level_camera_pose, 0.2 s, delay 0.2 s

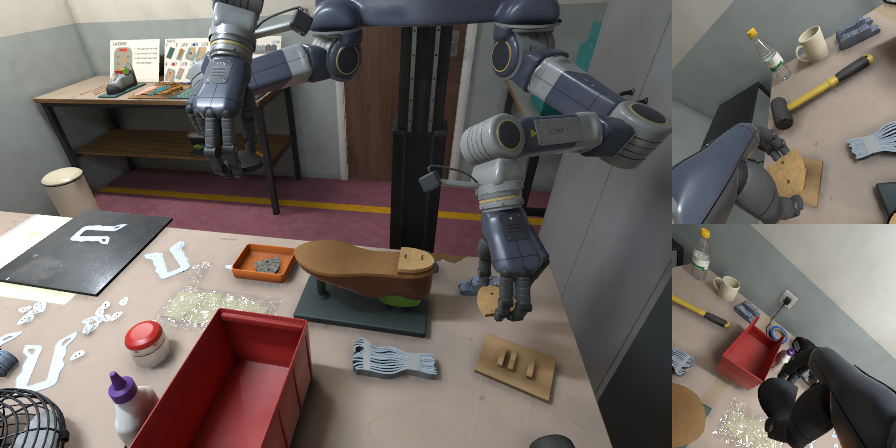R -156 233 527, -1 100 0, -24 0 -97, 50, tips 15 15 124, 24 78 125, 6 81 125, -10 43 56, -22 42 51. L 220 439 422, 1 100 0, -14 0 99, 51, tips 14 -13 124, 24 -79 125, 6 -80 125, -10 -43 56, -22 -42 51. Base. Camera 566, -3 56 82, 100 6 0
R461558382499600500476500403050t500500500i500500500m500500500r500500500l500500500 L555610355501600500486500599051t500500500i500500500m500500500r500500500l500500500 B500500500

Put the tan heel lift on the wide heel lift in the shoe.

R461558382499600500476500403035t501521496i499490499m500487497l501500500 L552606358500600500515500599037t501479497i499511499m500510498
